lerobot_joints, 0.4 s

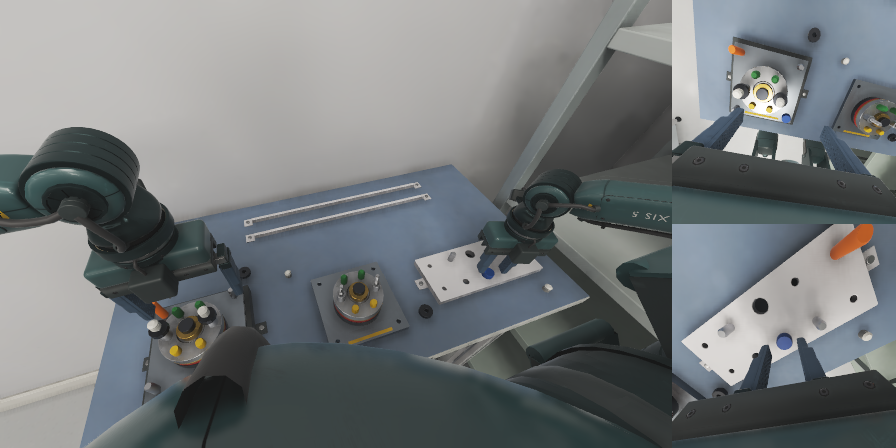R joints 85 96 -110 118 -102 68 -135, 295 -444 48, 0 0 -100, -35 -94 0, 37. L joints 92 39 -89 128 -87 91 -92, 329 109 190, 0 -1 -100, -1 -100 1, 107. Torso joints 464. Base. Camera 104 -25 531, 64 -21 -74, -32 -95 0
{"right_j1.pos": 84.9, "right_j2.pos": 96.1, "right_j3.pos": -110.2, "right_j4.pos": 118.1, "right_j5.pos": -102.2, "right_j6.pos": 67.6, "right_j7.pos": -135.2, "right_grip.pos": 33, "left_j1.pos": 92.5, "left_j2.pos": 39.3, "left_j3.pos": -88.6, "left_j4.pos": 128.0, "left_j5.pos": -86.8, "left_j6.pos": 90.9, "left_j7.pos": -91.6, "left_grip.pos": 97, "t1.pos": 464.4, "forward.pos": 0.0, "left.pos": 0.0, "turn_left.pos": 0.0}

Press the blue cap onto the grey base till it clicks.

{"right_j1.pos": 82.6, "right_j2.pos": 94.3, "right_j3.pos": -112.1, "right_j4.pos": 116.2, "right_j5.pos": -103.7, "right_j6.pos": 63.5, "right_j7.pos": -134.4, "right_grip.pos": 33, "left_j1.pos": 92.5, "left_j2.pos": 39.3, "left_j3.pos": -88.6, "left_j4.pos": 128.0, "left_j5.pos": -86.8, "left_j6.pos": 90.9, "left_j7.pos": -91.5, "left_grip.pos": 97, "t1.pos": 464.4, "forward.pos": 0.0, "left.pos": -0.1, "turn_left.pos": 0.0}
